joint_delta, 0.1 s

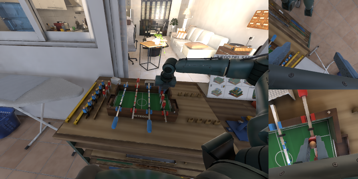R joints 106 65 -116 100 80 -70 -115, 502 -387 84, 24 -13 -96, -48 -88 0, 16. L joints 3 135 40 116 149 -97 46, 266 232 394, 0 0 -100, 0 100 0, 110. Torso joints 402. Base. Head -22 38. Camera 109 -32 483, 73 -30 -61, -37 -93 0

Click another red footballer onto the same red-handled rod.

R500500500500500500500514 B500500500 E501500
